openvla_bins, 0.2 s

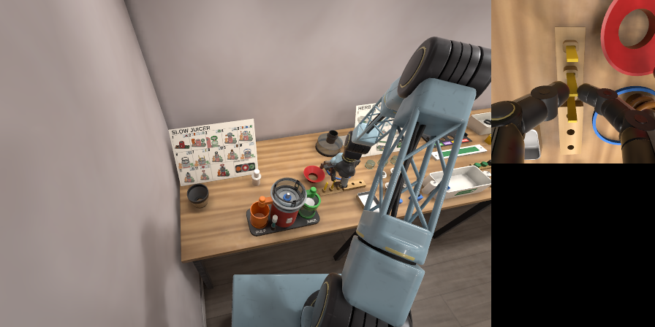R 441 85 1109, -1 60 80, -17 -79 59, 7, tips 0 -16 175, 30 95 176, 0 14 178, -30 96 176. Base. Camera 984, 0 -65 -76

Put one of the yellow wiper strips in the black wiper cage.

128 123 123 128 127 127 0 128 128 128 128 128 128 128 128 128 128 128 128 128 128 128
